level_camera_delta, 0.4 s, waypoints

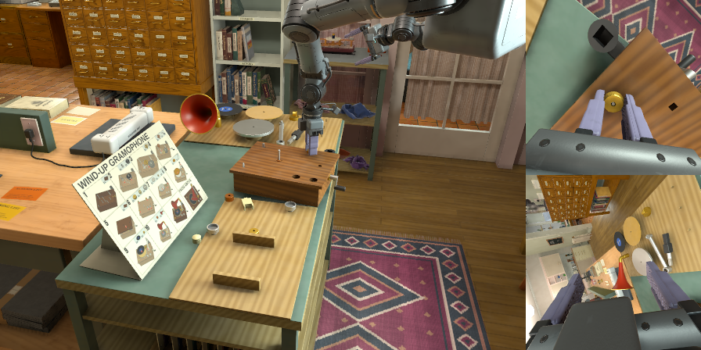R 330 408 1674, -63 47 61, 39 88 -27, 94. L 164 692 1426, 1 100 -1, 21 -1 -98, 28. Base. Camera 798, 0 49 87, 100 1 0

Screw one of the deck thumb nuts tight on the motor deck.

R500500500 L500502500501561501495 B500500500
